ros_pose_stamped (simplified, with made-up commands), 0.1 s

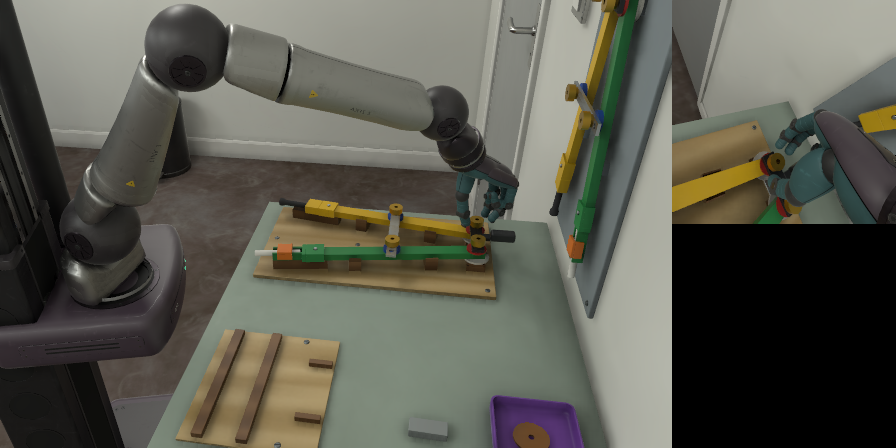R 666 13 69, -2 -2 -100, 93 36 -2, 34, tips 15 22 124, 24 71 126, 6 71 125, -10 40 66, -21 39 60. Base. Camera 334 -785 593, 9 83 -54, 99 -12 -1
pose: {position: {x: 0.6660, y: 0.0131, z: 0.0693}, orientation: {x: -0.566, y: -0.824, z: 0.013, w: 0.002}}
gripper: {position: 0.0339}
thumb: {thumb_x: 0.0146, thumb_y: 0.0224, thumb_z: 0.1239}
index: {index_x: 0.0238, index_y: 0.0712, index_z: 0.1255}
middle: {middle_x: 0.0059, middle_y: 0.0714, middle_z: 0.1251}
ring: {ring_x: -0.0099, ring_y: 0.0398, ring_z: 0.0661}
little: {little_x: -0.0213, little_y: 0.0389, little_z: 0.0596}
base: {forward: 0.0000, left: 0.0000, turn_left: 0.000}

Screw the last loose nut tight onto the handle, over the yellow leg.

pose: {position: {x: 0.6656, y: 0.0105, z: 0.0662}, orientation: {x: -0.311, y: -0.950, z: 0.002, w: 0.001}}
gripper: {position: 0.0334}
thumb: {thumb_x: 0.0146, thumb_y: 0.0227, thumb_z: 0.1239}
index: {index_x: 0.0238, index_y: 0.0696, index_z: 0.1255}
middle: {middle_x: 0.0059, middle_y: 0.0704, middle_z: 0.1251}
ring: {ring_x: -0.0099, ring_y: 0.0399, ring_z: 0.0657}
little: {little_x: -0.0206, little_y: 0.0390, little_z: 0.0589}
